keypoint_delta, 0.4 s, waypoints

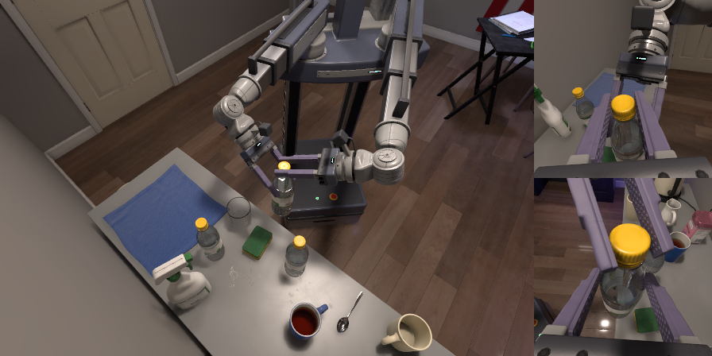R 31 605 409, 58 64 -50, -66 1 -75, 59. L 25 530 411, -91 33 27, 29 1 96, 31. Camera 868, -2 81 58, 100 2 0

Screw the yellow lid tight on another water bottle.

R500500499493501495507500509 L485500468546501556522501579
